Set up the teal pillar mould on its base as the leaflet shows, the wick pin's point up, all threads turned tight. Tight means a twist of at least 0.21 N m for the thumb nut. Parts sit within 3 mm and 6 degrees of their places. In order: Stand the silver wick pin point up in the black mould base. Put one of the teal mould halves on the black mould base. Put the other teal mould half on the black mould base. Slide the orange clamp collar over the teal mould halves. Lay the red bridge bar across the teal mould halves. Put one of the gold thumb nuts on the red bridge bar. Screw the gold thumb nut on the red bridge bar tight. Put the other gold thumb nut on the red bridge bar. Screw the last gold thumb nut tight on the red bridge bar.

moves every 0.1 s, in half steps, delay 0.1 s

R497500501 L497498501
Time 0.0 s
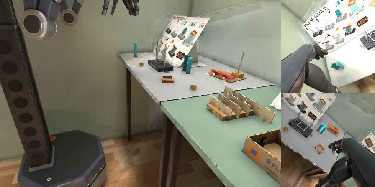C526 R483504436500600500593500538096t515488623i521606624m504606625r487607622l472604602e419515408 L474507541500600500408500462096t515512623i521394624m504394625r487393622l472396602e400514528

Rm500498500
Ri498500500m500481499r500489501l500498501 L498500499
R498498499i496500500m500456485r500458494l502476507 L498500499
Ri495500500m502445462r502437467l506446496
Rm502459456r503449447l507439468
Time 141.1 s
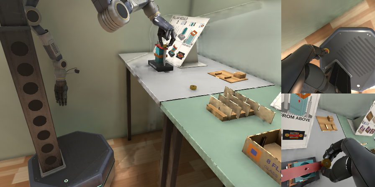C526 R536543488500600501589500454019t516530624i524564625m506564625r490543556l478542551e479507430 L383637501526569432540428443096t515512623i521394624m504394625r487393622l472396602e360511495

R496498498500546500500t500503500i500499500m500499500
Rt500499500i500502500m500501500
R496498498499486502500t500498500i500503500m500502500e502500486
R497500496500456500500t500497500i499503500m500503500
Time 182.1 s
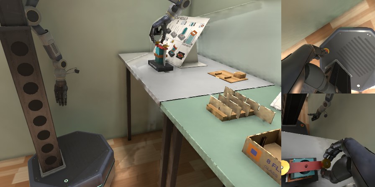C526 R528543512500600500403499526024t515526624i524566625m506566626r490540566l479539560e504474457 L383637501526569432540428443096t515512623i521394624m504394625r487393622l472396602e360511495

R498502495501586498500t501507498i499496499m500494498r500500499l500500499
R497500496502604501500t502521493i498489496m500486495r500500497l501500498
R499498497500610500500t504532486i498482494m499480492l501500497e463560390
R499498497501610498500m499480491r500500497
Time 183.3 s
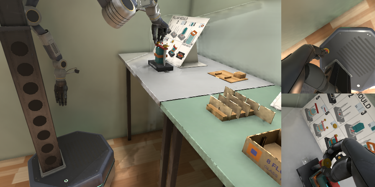C526 R527543513499600500570501571019t516531624i524563625m507566626r490540558l479539553e483504421 L383637501526569432540428443096t515512623i521394624m504394625r487393622l472396602e361511495

R502498496498610499500t499504499r499501499
R502498496498610499500t499506499l500501499
R500498496498608499500t498509497i499496499m499493497r500501499l500501499e520476595
R497498496499594497500t498511497m499493497r500502499
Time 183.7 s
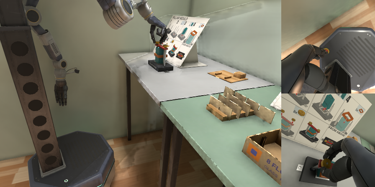C526 R528543513499600500600501497020t517529624i524563625m507565626r490541557l479540552e482505438 L383637501526569432540428443096t515512623i521394624m504394625r487393622l472396602e361511495

R497496496500576500500t498512497i499495499m499492497l500501500
R497496496500544500500t499513496i499494498m500491497
Rt499514496
Rt499511497i499495499
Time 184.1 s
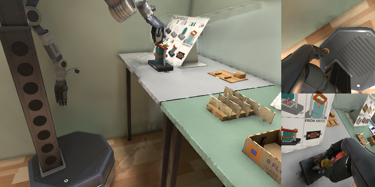C526 R528543513500600500583500445019t516530624i524563625m506565626r490543556l478542551e484500452 L383637501526569432540428443096t515512623i521394624m504394625r487393622l472396602e360511495

Rt499510497m499492497
R497498496499500502500t499507498i500497499m499494498
R497498496499506502500t500503499i500499499m500498499
R495498496500510500500t500499500i500501500m500501500
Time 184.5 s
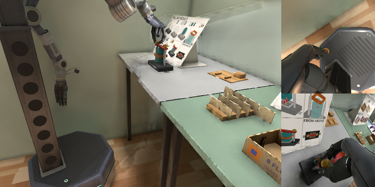C526 R528543513500600500583500444020t516529624i524563625m507565626r490543556l478542551e484500453 L383637501526569432540428443096t515512623i521394624m504394625r487393622l472396602e360511495

R497498496502490501500t500498500i500502500m500502500
R497498496501462503500t499497500i500503500m500503500
R497498496500428500500t500496500i500504500m500504500e499520431
R499500497500402500500t499495500i499507500m500506500r500498503l501498502
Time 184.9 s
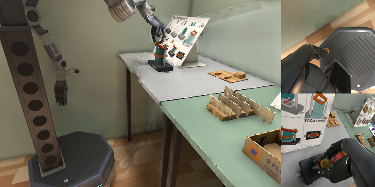C526 R528543513500600500587500451025t516527624i524565625m507567626r490543556l478542551e484501450 L383637501526569432540428443096t515512623i521394624m504394625r487393622l472396602e360511495

R497500496500392500500m500504499l501497503
R496500498502392501500r500498507l500498505e483518408
R497498501502390501500i500501500r500500504l500499504
R498498499500392500500r500500503
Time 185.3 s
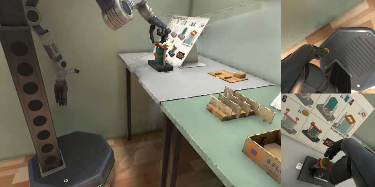C526 R527543512500600500596501527035t516522624i523572625m507572625r490541560l478539554e481506430 L383637501526569432540428443096t515512623i521394624m504394625r487393622l472396602e361511495

R498498499503398499500r500500502l501500502e527474442
R499498497502402501500r500500502
R502500496502404501500r500500502l501500502
R501498498502406501500r500500502
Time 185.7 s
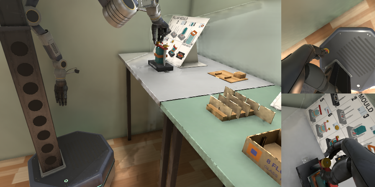C526 R527543512500600499549501587036t515522624i523572625m507572625r490541564l479539558e487501418 L383637501526569432540428443096t515512623i521394624m504394625r487393622l472396602e360511495

R501496498501406503500
R500496500501402503500r500499501l500500501
R502496501502400501500
R501496503502396501500
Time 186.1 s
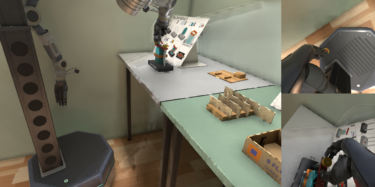C526 R528543511500600499478501598036t515522624i523572625m507572625r490541566l479539559e498491421 L383637501526569432540428443096t515512623i521394624m504394625r487393622l472396602e360511495

R499496502502396501500
R498496504502400501500
R499496502500412500500t500504500i500495500m500495500
R497496501500436500500
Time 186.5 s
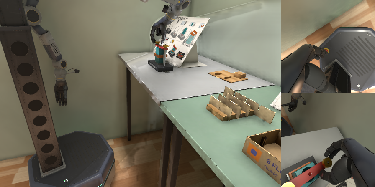C526 R528543512500600500416500554036t515522624i523572625m507572625r490540566l479539560e505479443 L383637501526569432540428443096t515512623i521394624m504394625r487393622l472396602e360511495

R498498499500462500500t500504500i500495500m500495500
R499498497t499504500i500495500m500495500
R499498497499508497500
R498500495499538497500t500503500i500499500m499500500e514520436
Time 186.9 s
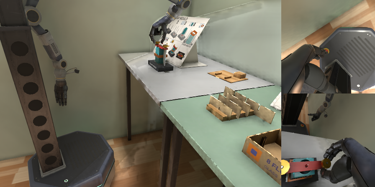C526 R528543512499600501403499524025t515526624i523566625m507567625r490540566l479539560e504473457 L383637501526569432540428443096t515512623i521394624m504394625r487393622l472396602e360511495

R500500496498566499500t501507498i500496498m499496498
R498502495500590500500t502521493i499489496m499489495r500500497l500501498
R499500497503604499500t504531487i498483494m499482492l501500497
R499498497503608499500t504531486i497483494m499481492r500500497l501500497e465558391
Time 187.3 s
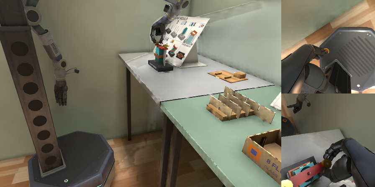C526 R528543512500600499423501564019t515531623i524563624m506567625r490540565l479539559e505481439 L382637501526569432540428443096t515512623i521394624m504394625r487393622l472396602e360511495

R498498499500606500500t504531486m499480491r500500497l501501497
R500498500500602500500t503529487i497483494m500480492r500500497l501500497e441558442
R501498498503598499500t503525489i498485495m500482493r500500497l500500498
R501498498501598498500t502523491i498487496m500485494r500500497l500500498
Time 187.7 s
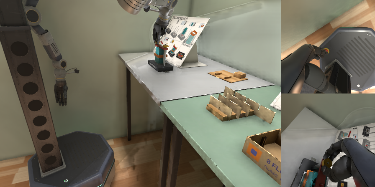C526 R527543512499600499491501600017t515533623i524563625m505566625r490540561l479540555e495493420 L382637501526569432540428443096t515512623i521394624m504394625r487393622l472396602e360511495

R501498498501596498500t501518494i497490497m500487495l500500498
R503498499501598498500t501512496i498492498m500489496r500501498l500501498
R503498499501600498500t500509497i498493498m500491497
R502498496498604499500t499507498i499495499m500493498r500501498l500501499
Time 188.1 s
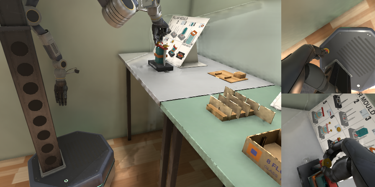C526 R527543513499600500560500580018t516532623i524563625m506566625r490540558l479540553e483504420 L382637501526569432540428443096t515512623i521394624m504394625r487393622l472396602e361511495

R502498496498608499500t499508498i499494498m500492497r499501499l500501499e499508568
R502498496498610499500t499510497i499493498m500491497
R502498496498610499500t499512497i499492498r499502499l500501499
R500498496498604499500t499514496m500491497e520472593
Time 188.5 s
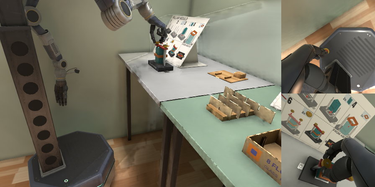C526 R527543513499600501599501512019t516531624i524563625m506566625r490541557l478541551e481506434 L383637501526569432540428443096t515512623i521394624m504394625r487393622l472396602e360511495

R500498496498590499500
R498498495498568499500t500509498i499496499m500495498
R496498494498542499500t500502500i499500500m500499500r500499500
Rt500499500i500502500m500502500
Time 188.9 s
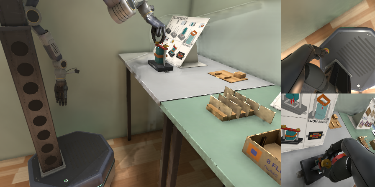C526 R528543513500600501585500447019t516530624i524562625m507565625r490543556l478542551e484501452 L383637501526568432540428443096t515512623i521394624m504394625r487393622l472396602e360511495

R498498495499484502500t500498500i500503500m500503500
R497500496499452502500t499497500i500504500m500504500
R497500496499420502500t499495500i500507500m500506500r500500502l500499501e495522425
R499500497499398502500t499494500m499504500r500500504l500498504
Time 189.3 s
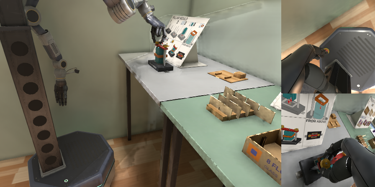C526 R528543513500600500589500455025t517527624i524565625m507568626r490542556l478542551e483502449 L382637501526569432540428443096t515512623i521394624m504394625r487393622l472396602e360511495

R498500499500390500500t499496500r500499503l500499503
R496500498500390500500r500499506l501499505e482516410
R496498498502390501500
R498498499502392501500r500500504e512488433
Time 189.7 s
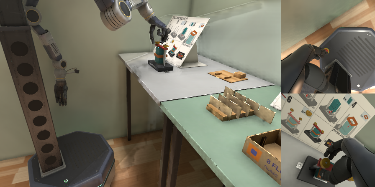C526 R527543512500600499595501533035t515522624i524571625m506572626r490541560l478540555e480507430 L383637501526569432540428443096t515512623i521394624m504394625r487393622l472396602e361511495

R498498499503396499500i499501500r500500502l500500502
R499500497502400501500r500500502
R501500498501402503500l500500502
R501498498502404501500
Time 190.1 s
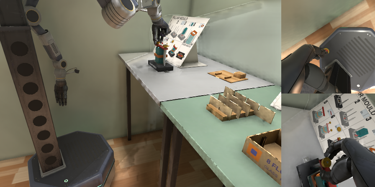C526 R527543512500600499543501590036t515521624i524572625m506572626r490540565l478539558e486502418 L383637501526569432540428443096t515512623i521394624m504394625r487393622l472396602e360511495

R501496498502404501500r500500501
R500496500501402503500
R501496503501398503500
R501496503502394501500
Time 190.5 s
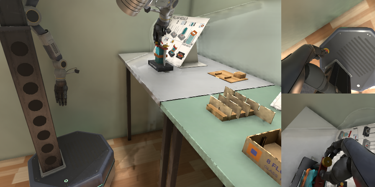C526 R528544511500600499471501596036t515521624i523572625m506572626r490540566l478539559e498491423 L383637501526569432540428443096t515512623i521394624m504394625r487393622l472396602e360511495

R499494502502398501500
R499496502500404500500
R497496501500420500500t500505500i500495500m500494500
R497496501500446500500
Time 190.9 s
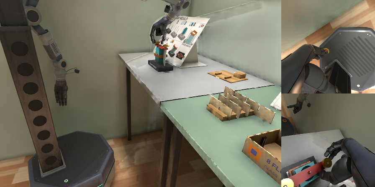C526 R528543512500600500412500548036t515521624i523572625m506572626r490540566l478539559e505478446 L383637501526569432540428443096t515512623i521394624m504394625r487393622l472396602e360511495

R498498499500472500500t500505500i500495500m500494500
R499498497501494498500t500504500i500495500m500496500
R499498497501504498500t500502499i500499500m500498499
Rt501513496i499494498m500493497r500500498l501500499
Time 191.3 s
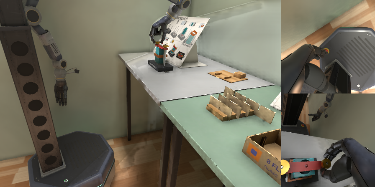C526 R528543513500600501403500524024t515527624i523566625m506566626r490540566l478539559e504473457 L383637501526569432540428443096t515512623i521394624m504394625r487393622l472396602e360511495

Rt502525491i499488496m500487494r500500497l501500497
Rt504533486i498483494m499482492
Rt504533486i498483494m499482492r500500497
R497498496498518499500t504533485i497482493m499481491r500500497l501500498e508504473
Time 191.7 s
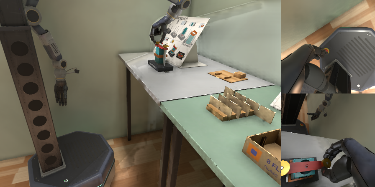C526 R528543512500600501403500526019t515531623i524565625m506565625r490540564l479540557e504474457 L383637501526569432540428443096t515512623i521394624m504394625r487393622l472396602e360511495

R497498496498546499500t504531486i497482494m500482492l501501498
R497500496500574500500t503527489i498484495m500484493r500500497l500500498
R498500495501596498500t503524491i498486496m500486495l500500498
R498500495501606498500t503521493i499489497m500488496r500501497l500500498e470562380
